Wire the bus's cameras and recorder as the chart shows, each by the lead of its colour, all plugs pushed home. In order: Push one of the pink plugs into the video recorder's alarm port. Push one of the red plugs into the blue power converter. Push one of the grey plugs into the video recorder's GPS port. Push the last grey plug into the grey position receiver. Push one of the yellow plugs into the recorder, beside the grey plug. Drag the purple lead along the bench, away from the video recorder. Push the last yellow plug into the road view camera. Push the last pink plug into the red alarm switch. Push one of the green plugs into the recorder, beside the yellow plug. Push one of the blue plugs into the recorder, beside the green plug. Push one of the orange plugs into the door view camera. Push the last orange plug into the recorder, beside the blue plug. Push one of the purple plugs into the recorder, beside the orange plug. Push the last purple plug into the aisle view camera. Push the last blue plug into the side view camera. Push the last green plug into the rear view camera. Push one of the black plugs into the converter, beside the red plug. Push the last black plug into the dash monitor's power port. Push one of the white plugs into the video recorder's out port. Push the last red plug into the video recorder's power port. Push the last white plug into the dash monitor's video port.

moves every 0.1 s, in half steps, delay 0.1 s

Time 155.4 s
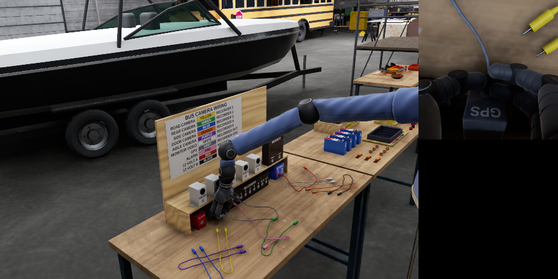C520 R501741638487598512434500425003t500486659i515510660m485513661e609616655

R489494508
R486494512
R486496512
R486496512
R484496514
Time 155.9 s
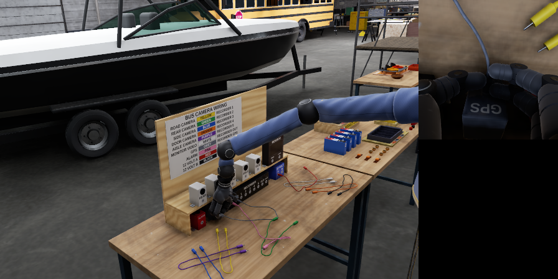C520 R500741639487598512434501425003t500486659i515510659m485512661e608616653

R483496516
hold
hold
R491496509t500513491i500491495m500487493
R495496505t500505496i500499498m500496496
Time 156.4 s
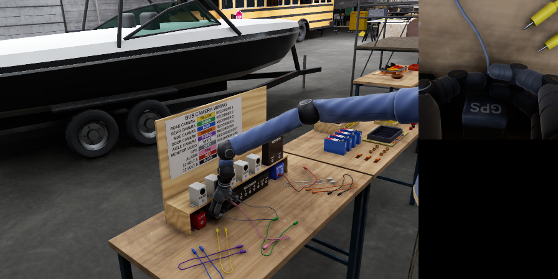C520 R499741639487598512434501425003t500486659i515510659m485512661e608616653

R498496502t500495500i500509500m500506498
R500494500t500491501i500512501m500509499
R500494498t500490502i500512502m500510500
R503490494t500494500i500506502m500510502
R508478485500502500500t500499499i500502500m500510502e496490499
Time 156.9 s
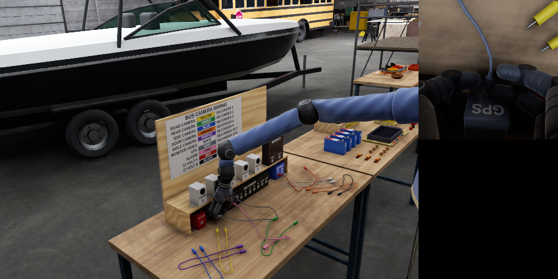C520 R500742639487598512434500425021t500476660i515522660m485518659e609616655

R518466474500504500500m500508502
R529456458498514500500i500499500m500501501
R535450444496528501500m500497500
R525456441495546503500
R512470445493558503500
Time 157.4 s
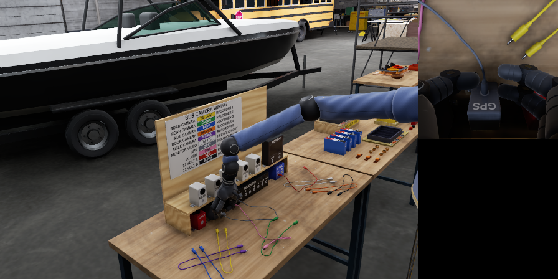C520 R506732629487598513421498439023t500477659i515521660m485523660e612613658

R502484448493566505500
R496492457495566505500e473500476
R496500461495562505500e469488475
R493502465497554506500
R496510473497538504500
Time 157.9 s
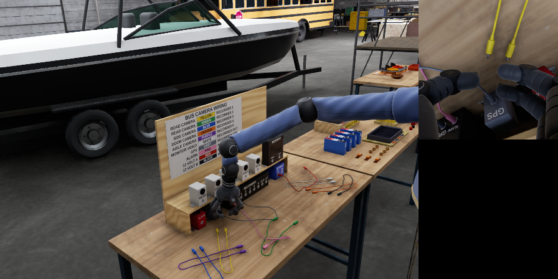C520 R505731618489598514401491490022t500477659i515521660m485522660e606613652

R499514482499522504500
R501508492500510502500
hold
hold
R503498496
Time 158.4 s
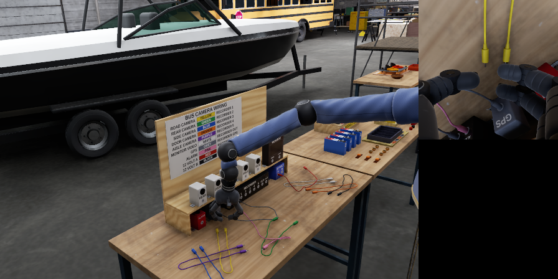C520 R505733616490598515401489500022t500477659i515521660m485522660e605616651

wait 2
R501510490500496500500
R500524484500494500500
R501538478500492500500
R501542478500492500500
R503542482502492500500
